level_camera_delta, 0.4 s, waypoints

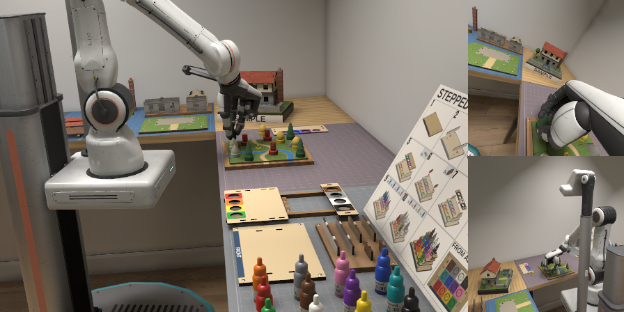R -27 405 1543, -9 99 14, 43 -9 90, 12, tips 22 47 176, 34 81 178, 9 81 178, -15 61 79, -31 59 72. Base. Camera 464, -2 30 95, 100 5 0

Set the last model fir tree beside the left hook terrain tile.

R500510500501500499488t501509498i499494498m500495498r500500500l501499501 B500500500
